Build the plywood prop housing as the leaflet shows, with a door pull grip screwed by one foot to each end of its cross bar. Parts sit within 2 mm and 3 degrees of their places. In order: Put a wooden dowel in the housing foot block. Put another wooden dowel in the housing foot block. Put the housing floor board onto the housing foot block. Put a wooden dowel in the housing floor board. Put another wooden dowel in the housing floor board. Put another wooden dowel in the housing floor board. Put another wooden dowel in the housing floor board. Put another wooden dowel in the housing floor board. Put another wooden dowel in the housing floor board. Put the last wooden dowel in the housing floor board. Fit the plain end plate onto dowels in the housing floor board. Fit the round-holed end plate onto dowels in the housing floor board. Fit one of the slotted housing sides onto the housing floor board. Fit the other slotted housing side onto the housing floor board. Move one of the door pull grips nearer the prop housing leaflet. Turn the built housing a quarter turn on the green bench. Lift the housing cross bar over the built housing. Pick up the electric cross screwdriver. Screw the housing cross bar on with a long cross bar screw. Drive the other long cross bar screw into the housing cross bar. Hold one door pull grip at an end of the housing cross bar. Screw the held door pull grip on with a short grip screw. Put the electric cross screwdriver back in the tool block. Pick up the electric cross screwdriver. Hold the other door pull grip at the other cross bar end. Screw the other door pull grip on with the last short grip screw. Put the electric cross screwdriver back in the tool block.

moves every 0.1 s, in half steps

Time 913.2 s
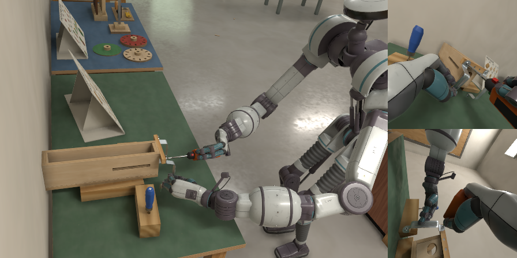C536 R533726517412512455532446423033t531534653i528591655m505585653e628752659 L510747502461540583592521532002t520458652i529435654m507435654e666719465

hold
Lt501479493
hold
hold
hold
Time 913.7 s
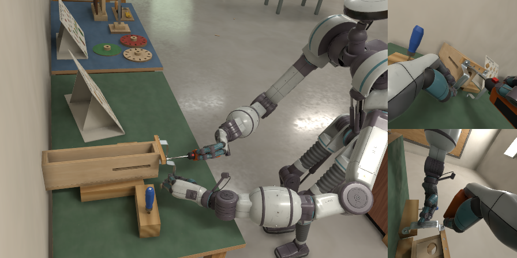C536 R533726516412512454533445423033t531534653i529591655m505586653e627751659 L510747502461540583592521532002t520458652i529436654m507435654e666719465

R455510495505506497500
hold
hold
R451508495 Lt503479493
R449508496
